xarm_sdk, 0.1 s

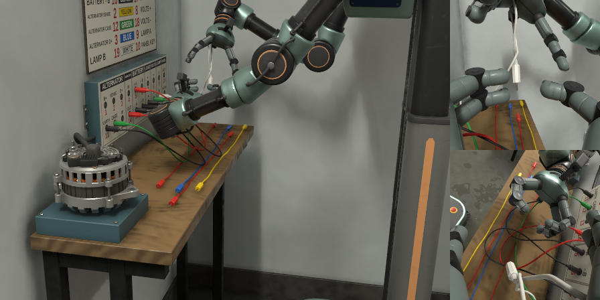R 471 -69 260, 0 73 -68, 82 39 43, 126, tips 0 -75 145, 12 74 147, -12 74 146. L 490 -28 214, -17 -96 23, -98 17 0, 29, tips 0 24 129, 12 -23 131, -12 -22 131. Base. Camera 101 1460 501, 20 -93 -30, -98 -22 1
right.set_servo_cartesian([470.9, -69.3, 259.7, 148.0, -36.8, 136.0])
right.set_gripper_position(850)
right.move_thumb(0.0, -74.8, 145.5)
right.move_index(11.5, 74.4, 146.9)
right.move_middle(-11.5, 73.6, 146.1)
left.set_servo_cartesian([489.5, -28.5, 214.2, -1.1, -76.9, 81.1])
left.set_gripper_position(198)
left.move_thumb(0.0, 23.9, 129.2)
left.move_index(11.5, -22.8, 130.7)
left.move_middle(-11.5, -22.5, 130.8)
base.move(0.0, 0.0, 0.0)

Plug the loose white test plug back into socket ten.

right.set_servo_cartesian([463.7, -43.5, 263.3, 147.7, -41.7, 133.2])
right.move_thumb(0.0, -75.0, 145.4)
right.move_index(11.5, 73.4, 146.5)
right.move_middle(-11.5, 73.5, 146.0)
left.set_servo_cartesian([489.6, -28.5, 214.1, -1.0, -76.9, 81.0])
left.set_gripper_position(200)
left.move_thumb(0.0, 23.7, 129.2)
left.move_index(11.5, -23.1, 130.8)
left.move_middle(-11.5, -22.8, 130.9)
base.move(-0.1, 0.0, 0.0)
